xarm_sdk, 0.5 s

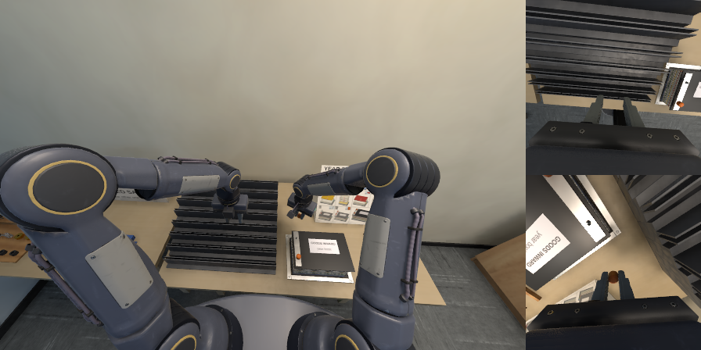R 502 -138 905, 10 -6 -99, 50 87 0, 17. L 393 128 1026, 0 0 -100, 0 -100 0, 36. Base. Camera 55 4 1595, 71 4 -70, 5 -100 0
right.set_servo_cartesian([501.8, -138.4, 905.0, 180.0, 6.9, 149.9])
right.set_gripper_position(132)
left.set_servo_cartesian([393.2, 128.5, 1026.2, 179.9, 0.2, 0.0])
left.set_gripper_position(279)
base.move(0.0, 0.0, 0.0)

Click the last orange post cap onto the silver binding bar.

right.set_servo_cartesian([408.4, -122.9, 924.9, 180.2, 6.6, 149.9])
right.set_gripper_position(0)
left.set_servo_cartesian([392.9, 128.6, 1026.1, 179.9, 0.1, 0.0])
base.move(0.0, -0.1, 0.0)
